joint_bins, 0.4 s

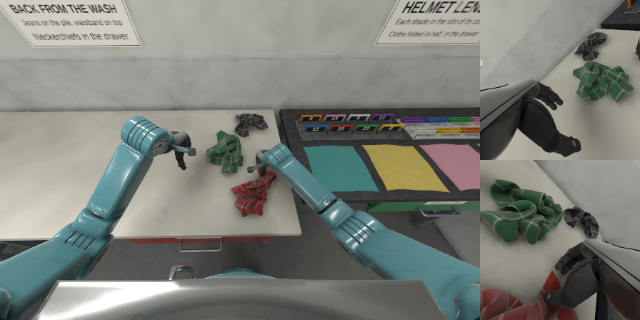R joints 33 10 -40 79 7 -65 33, 539 -90 836, -3 0 -100, 99 11 -3, 44, tips 15 17 124, 21 76 126, 4 76 125. L joints 29 22 -26 119 13 -98 34, 479 186 993, 0 0 -100, -100 -4 0, 69, tips 15 -5 124, 21 -89 125, 4 -90 125. Torso joints 385. Base. Head 0 52. Camera 118 0 1434, 62 0 -79, 0 -100 0

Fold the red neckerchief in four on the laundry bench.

128 128 128 128 128 129 128 36 129 144 125 128 118 126 128 123 127 128 128 128 128 128 128 128 184 128 128 128 128 128 128 128 128 128 128 128 128 128 128 128
